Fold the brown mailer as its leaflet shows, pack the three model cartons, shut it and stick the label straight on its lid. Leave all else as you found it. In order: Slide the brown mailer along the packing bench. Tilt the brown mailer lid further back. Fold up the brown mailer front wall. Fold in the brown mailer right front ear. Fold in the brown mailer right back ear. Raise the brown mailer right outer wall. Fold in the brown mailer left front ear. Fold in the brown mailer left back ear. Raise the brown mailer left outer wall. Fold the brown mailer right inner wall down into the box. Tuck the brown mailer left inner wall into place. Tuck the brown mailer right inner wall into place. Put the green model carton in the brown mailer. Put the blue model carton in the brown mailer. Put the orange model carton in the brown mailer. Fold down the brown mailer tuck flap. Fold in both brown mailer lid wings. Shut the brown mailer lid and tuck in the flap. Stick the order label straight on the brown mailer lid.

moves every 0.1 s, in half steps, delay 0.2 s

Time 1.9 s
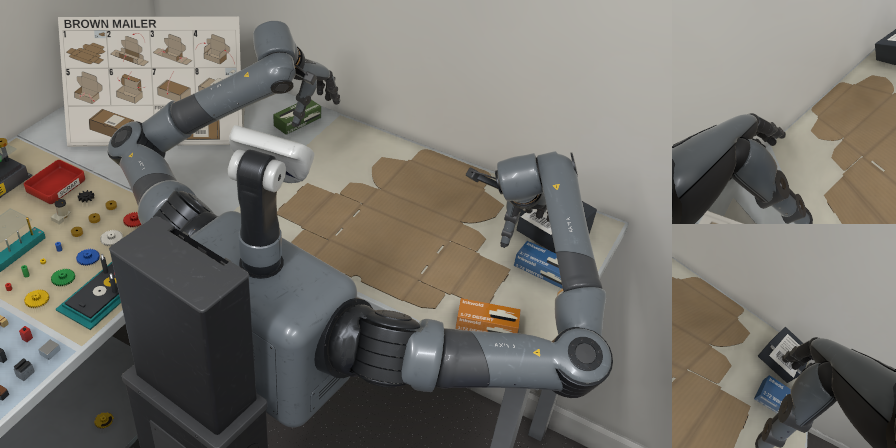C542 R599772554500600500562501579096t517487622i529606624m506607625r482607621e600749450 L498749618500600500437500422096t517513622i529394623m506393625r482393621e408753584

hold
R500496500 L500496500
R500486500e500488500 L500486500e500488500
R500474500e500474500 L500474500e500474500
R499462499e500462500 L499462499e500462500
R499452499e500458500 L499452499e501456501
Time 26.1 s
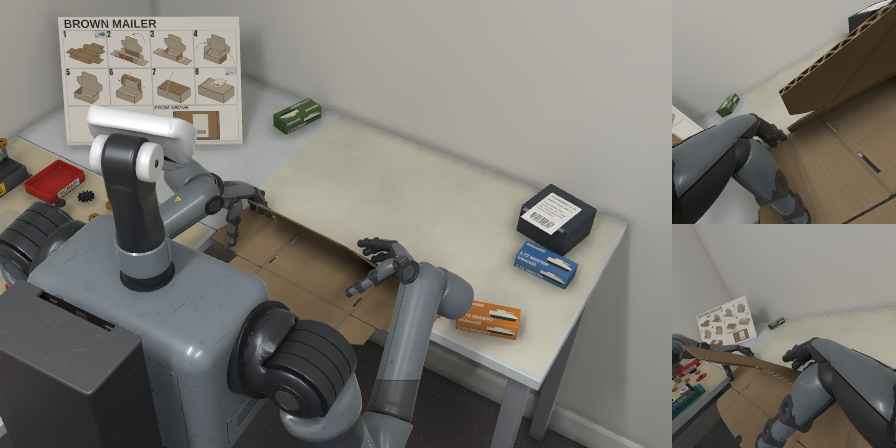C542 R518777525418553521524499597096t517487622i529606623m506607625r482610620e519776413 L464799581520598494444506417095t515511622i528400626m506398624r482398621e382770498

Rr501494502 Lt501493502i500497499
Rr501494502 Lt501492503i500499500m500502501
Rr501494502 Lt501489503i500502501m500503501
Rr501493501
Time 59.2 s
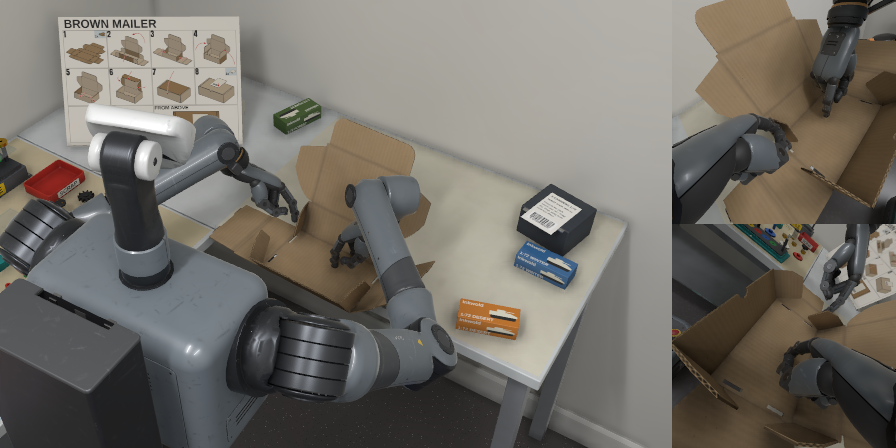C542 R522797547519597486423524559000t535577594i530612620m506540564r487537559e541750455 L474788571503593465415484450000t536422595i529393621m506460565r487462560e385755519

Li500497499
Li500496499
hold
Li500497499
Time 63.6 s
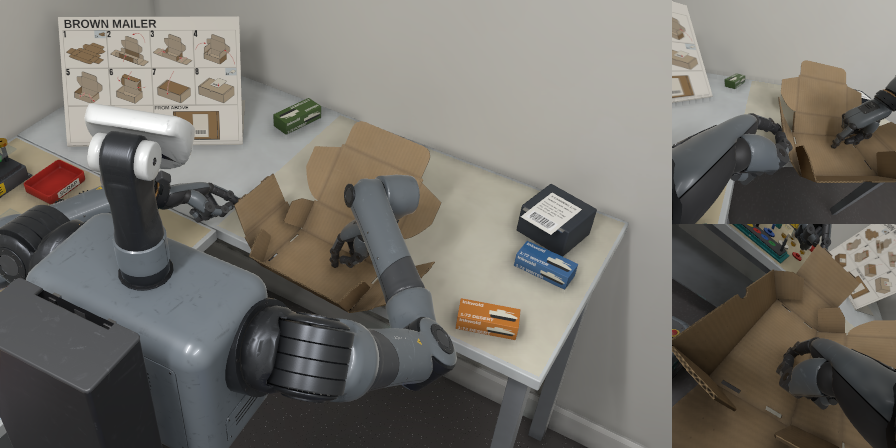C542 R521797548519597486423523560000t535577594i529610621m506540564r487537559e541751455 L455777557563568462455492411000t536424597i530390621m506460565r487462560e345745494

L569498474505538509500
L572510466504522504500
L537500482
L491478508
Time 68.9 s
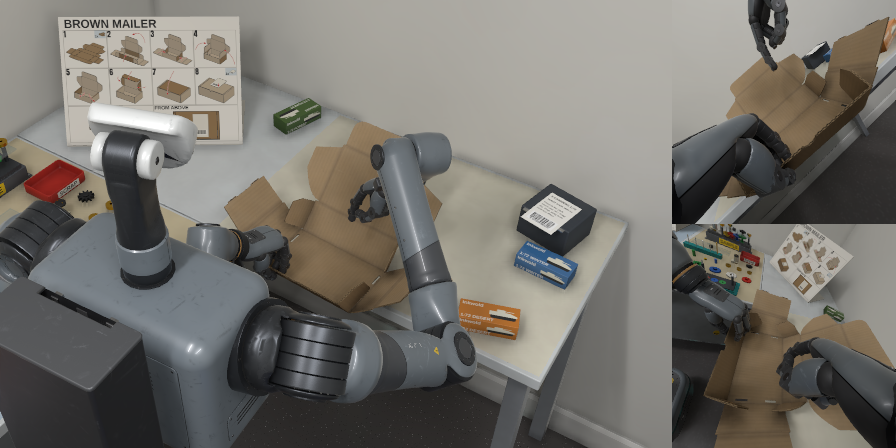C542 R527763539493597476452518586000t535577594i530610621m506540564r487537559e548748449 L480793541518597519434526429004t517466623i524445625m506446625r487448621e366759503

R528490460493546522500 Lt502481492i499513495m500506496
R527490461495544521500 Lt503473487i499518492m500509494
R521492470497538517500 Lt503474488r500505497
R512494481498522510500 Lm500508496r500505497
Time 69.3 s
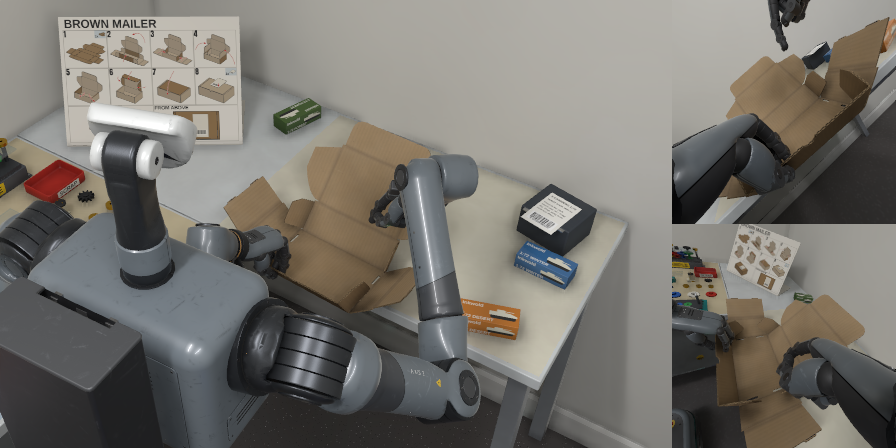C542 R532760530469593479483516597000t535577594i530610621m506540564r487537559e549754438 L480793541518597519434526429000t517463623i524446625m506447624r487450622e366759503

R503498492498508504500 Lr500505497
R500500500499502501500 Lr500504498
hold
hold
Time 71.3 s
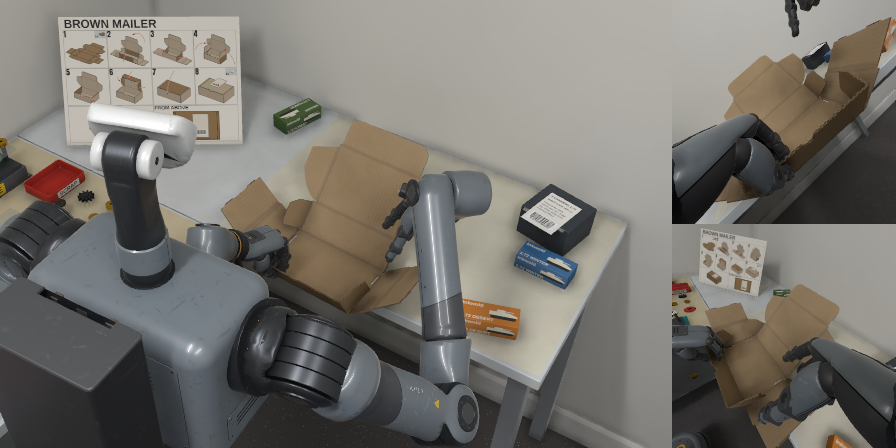C542 R534758525457589485500517599054t522504626i529606623m506543573r487539564e548757432 L480793541518597519434526429000t517462622i524447624m506448624r487451621e366759503

B501500500
B510500504
B525500510
B538501516
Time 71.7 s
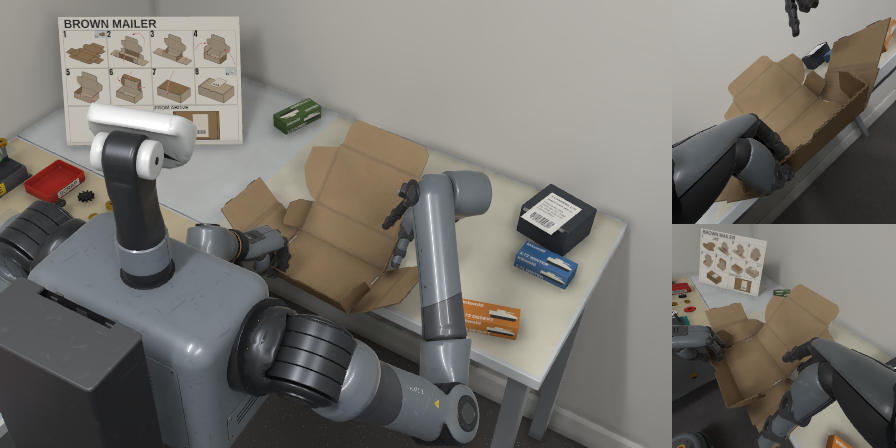C542 R534758525457589485500517599071t517487622i529606624m506544575r487540567e548757432 L480793541518597519434526429000t517462622i524447624m506448624r487451621e366759503

B543501516
B538500513
B524500506
hold
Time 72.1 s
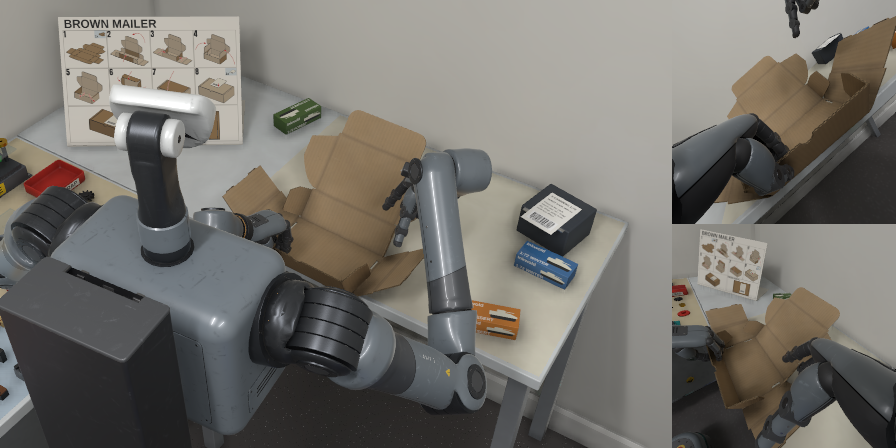C542 R536758542458589483495517598071t517487622i529606624m506544575r487540567e554757449 L482792555517597520437526426000t517461622i524447624m506448624r487451621e369759512

R496494490
hold
hold
hold
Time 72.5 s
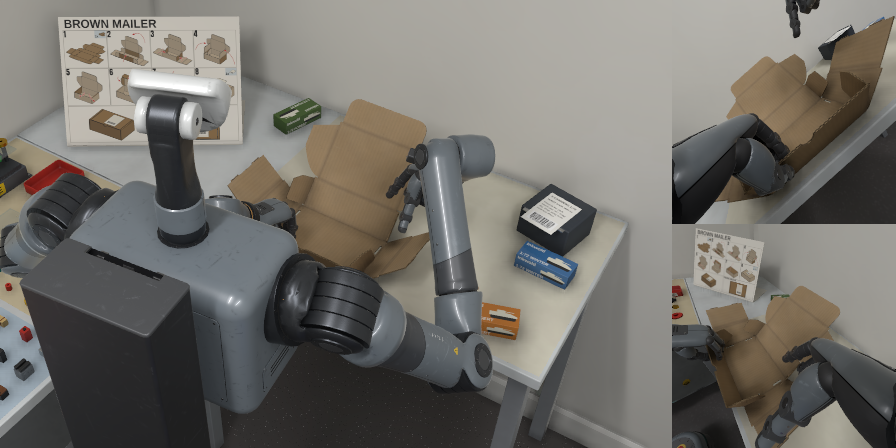C542 R538758548458589482494517598071t517487622i529606624m506544575r487540567e556757455 L483793561517597520438526426000t517462622i524447624m506448624r487451621e371759517

hold
Lt504476489m500507497
hold
hold
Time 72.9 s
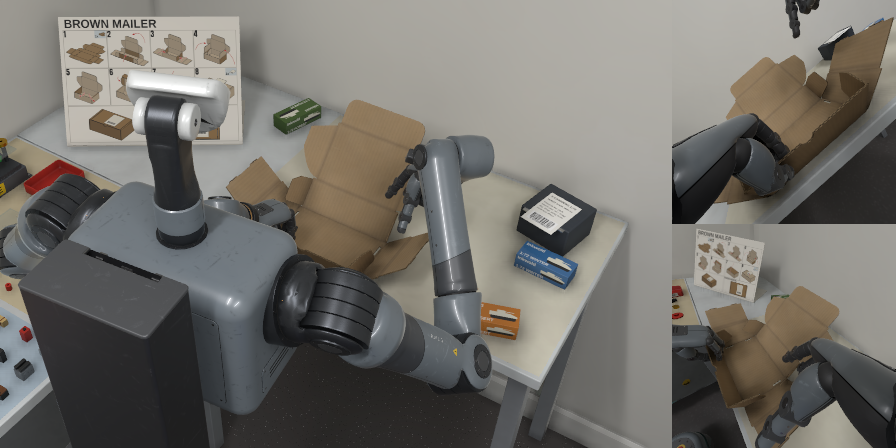C542 R537758548458589482494517598071t517487622i529606624m506544575r487540567e556757455 L483792561517597520438526426000t517462622i524447624m506448624r487451621e371759516

R537514523504508510500 L501500513497490503500
R575528545508516520500 L502498526493482504500
R593536556509520524500 L503500533491478505500
R593536556508520523500 L503500533491478508500
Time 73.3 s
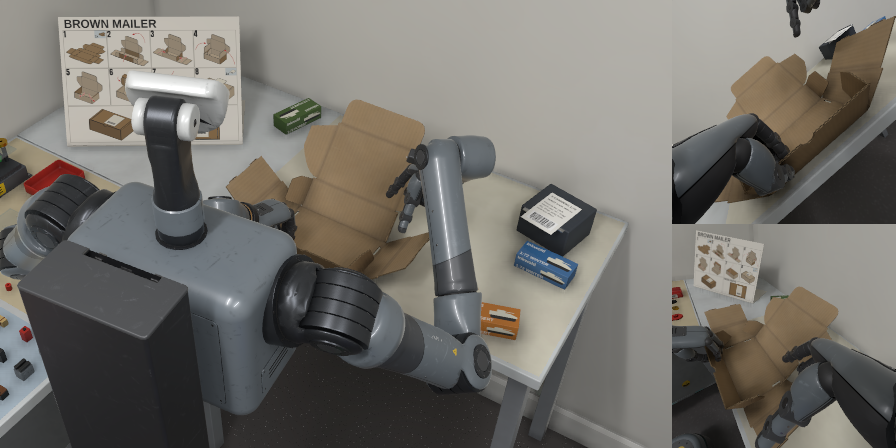C542 R542760551453587485497515599071t517487622i529606624m506544575r487540567e556757456 L483792562515597519441524423000t517462622i524447624m506448624r487450621e373760517

R590536553509520522500 L505504526485486511500
R586538551510522523500 L506508521478494512500
R574556551515528525500 L508512520471498516500
R562576552517532528500 L508514523470500517500
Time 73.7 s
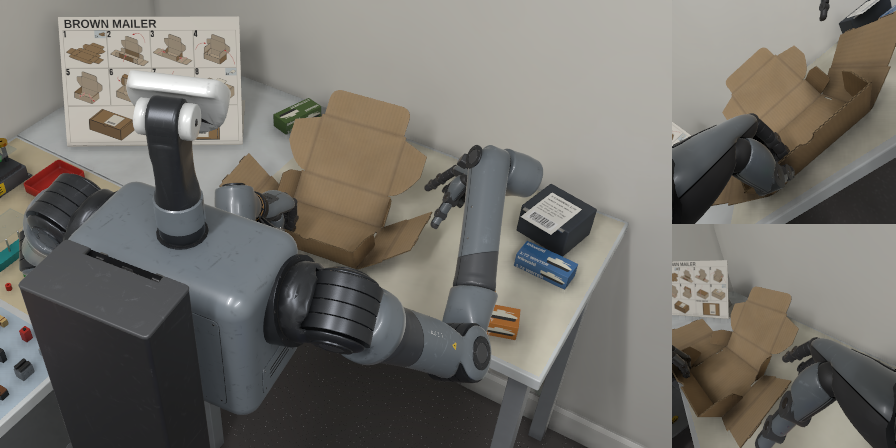C542 R559766562439579496507510599071t517487622i529606624m506544575r487540567e556755461 L483792567508599514450516415000t517462622i524447624m506448624r487450621e379762520

R555588553519536529500 L508514523472500517500
R548586551517534528500 L508514523475500515500
R521588538512522516500 L504514516
R492586524505512506500 L500514506496500504500
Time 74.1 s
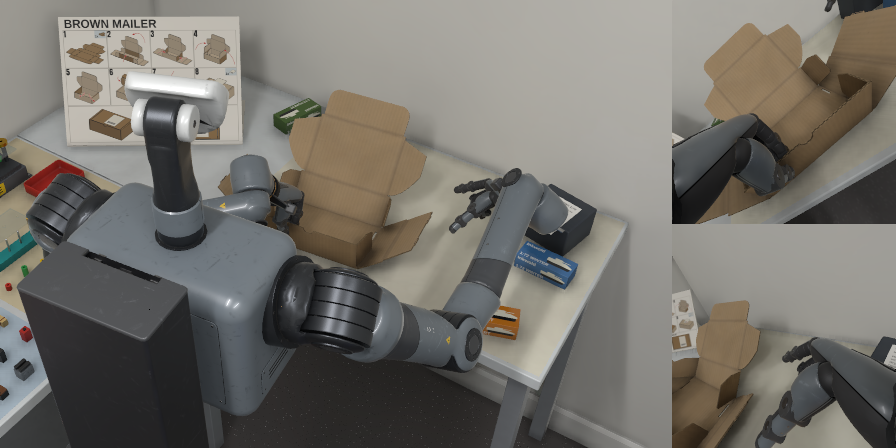C542 R572780573426564520528502596071t517487622i529606624m506544575r487540567e553755466 L485792570497600494450493414000t517462622i524448624m506449624r487451621e388760528

R484558512
R493528507
R498510504
hold
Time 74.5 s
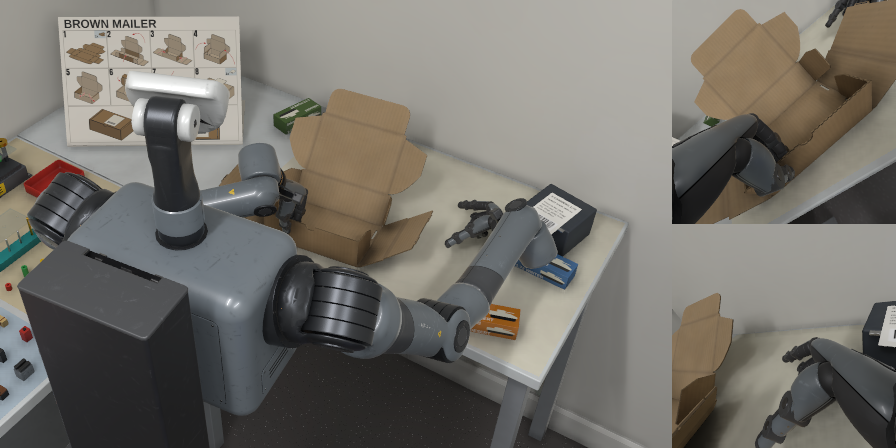C542 R573795579424557531538500593071t517487622i529606624m506544575r487540567e549755471 L486792572494599488450486414000t517462622i524448624m506449624r487451621e391759530

hold
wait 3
R503502503
hold
hold
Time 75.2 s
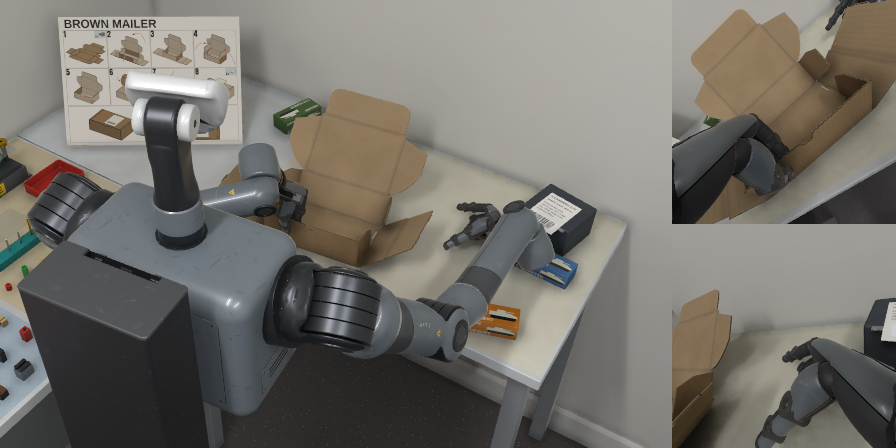C542 R573796579424557531538500593071t517487622i529606624m506544575r487540567e549755471 L486792572494599488450487414000t517462622i524448624m506449624r487451621e391759530

hold
R473508506500502500500 Li499514494m500505497r500505497
R447510511499506501500
R442500511496506501500
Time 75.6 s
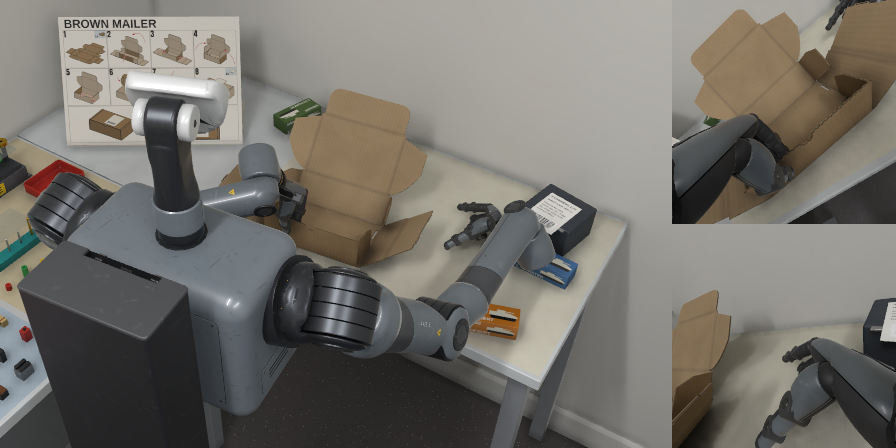C542 R572797580424557532538500592071t517487622i529606624m506544575r487540567e548757471 L486792572493599488450487414000t517462622i524448624m506449624r487451621e391759530

R451482512490504504500
R458468517478498509500 L499514501499500501500
R460460521467492514500
R458458525463488516500
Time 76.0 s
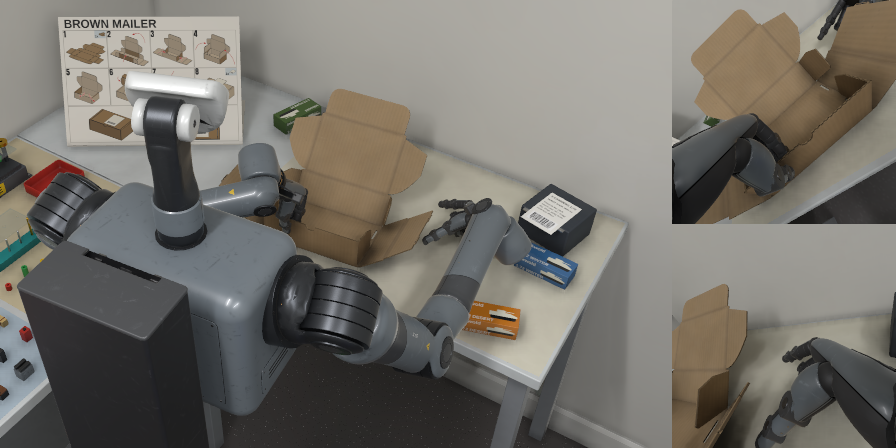C542 R561795581424557531541506591071t517487622i529606624m506544575r487540567e543762467 L486792572494599488450487414000t517462622i524448624m506449624r487451621e391759530

R451466526463488516500
R445474526467490511500
R442482526473494509500
R447490525484496506500
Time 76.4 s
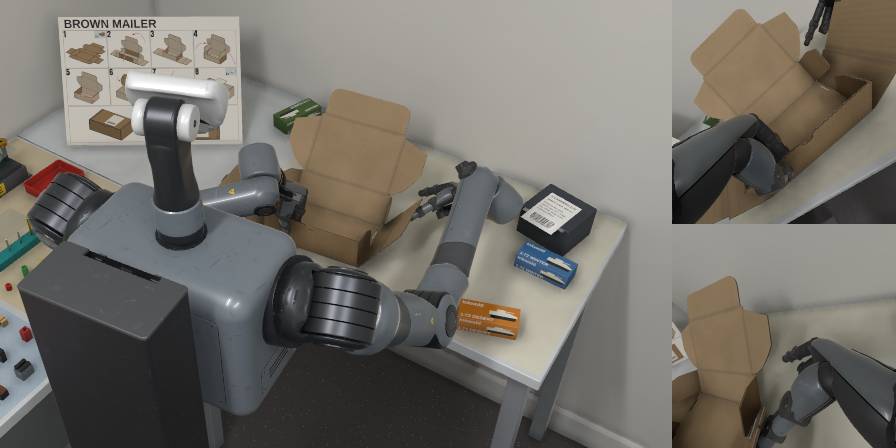C542 R551786585416553510532534589071t517487622i529606624m506544575r487540567e545755476 L486792572494599488450486414000t517462622i524448624m506449624r487451621e391759530

R454496521494498503500
R461500508500500500500
R468500495503502497500i500499500
R474502478504504499500t500499500
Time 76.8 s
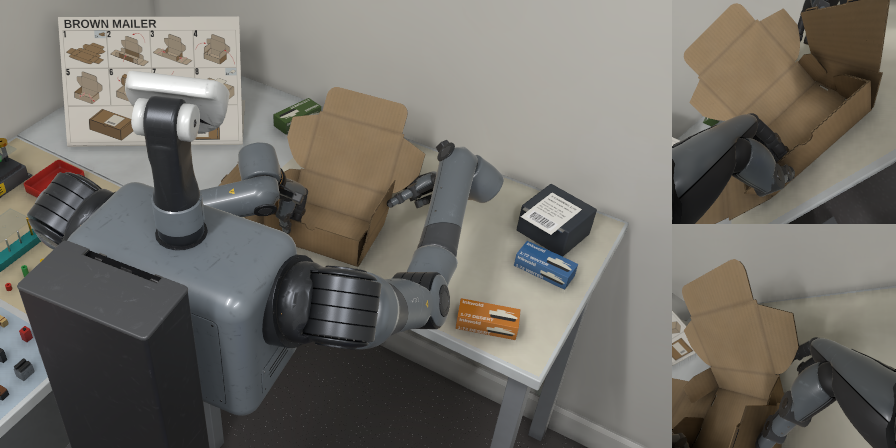C542 R540784589414551502528544586071t517487622i529606624m506544575r487540567e542751483 L486792572494599488450486414000t517462622i524448624m506449624r487451620e391759530

R476502468504506499500
R477504464506512497500t500499499
R476502468507516496500
R475506476507522496500
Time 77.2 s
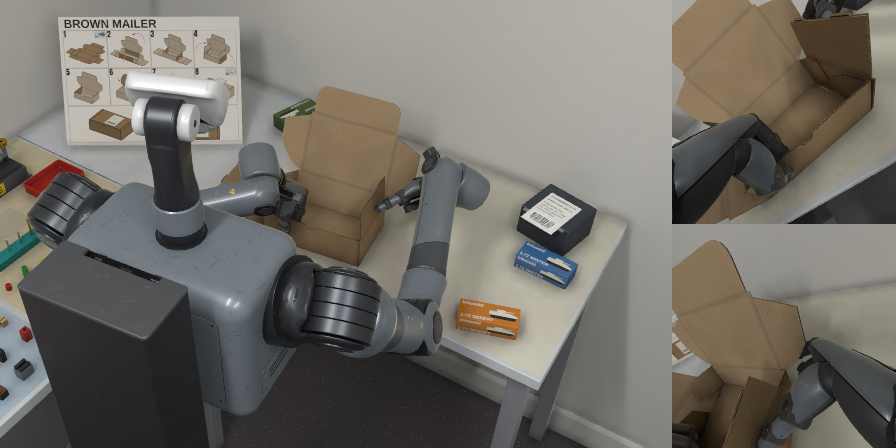C542 R535784584415552508532540586071t517487622i529605624m506544575r487540567e539759476 L486792572494599488450486414000t517462622i524448624m506449624r487451620e391759530

R474508486509524497500e475536447
R472510493506516497500t501499499e489522459
R470514495501506499500t501496498e498512474
R470518495e495510483
